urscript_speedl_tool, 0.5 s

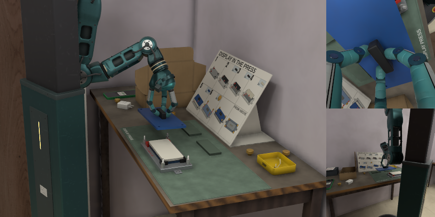R 8 617 1679, 0 100 1, -77 -1 64, 31, tips 0 -28 153, 14 8 152, -24 14 153. Base. Camera 731, 1 34 94, 100 -2 0

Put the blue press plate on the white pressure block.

speedl(in_tool([0.150, -0.157, -0.024, 0.00, 0.01, 0.04]), a=5)
rq_move(227)
set_thumb([0.000, 0.000, 0.000])
set_index([0.000, 0.000, 0.000])
set_middle([0.000, 0.000, 0.000])
set_base([0.000, 0.000, 0.000])
